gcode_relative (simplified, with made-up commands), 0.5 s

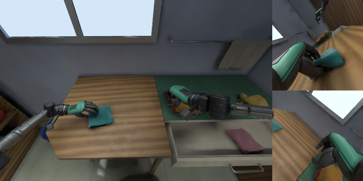R 448 -148 971, 30 24 -92, 83 41 38, 17, tips 15 24 124, 15 69 125, 7 44 74, -10 40 66, -21 40 59. L 472 254 812, 11 -63 -77, -14 75 -64, 31, tips 15 -25 124, 21 -70 125, 4 -71 125, -12 -69 121, -28 -71 109. Base. Head 0 41. Camera 109 0 1375, 71 0 -70, 0 -100 0

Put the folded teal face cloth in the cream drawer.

T1 G91 G1 X0.0 Y0.0 Z0.0 A0.0 B0.0 C0.0 S17.0
T2 G91 G1 X-0.8 Y2.0 Z-2.4 A0.2 B-0.2 C0.0 S18.5
T2 M100 (thumb) -0.1 -3.2 -0.1
T2 M100 (index) 0.0 5.7 0.1
T2 M100 (middle) 0.0 7.1 0.2
T2 M100 (ring) 0.0 5.7 0.1
T2 M100 (little) -0.5 5.7 0.0
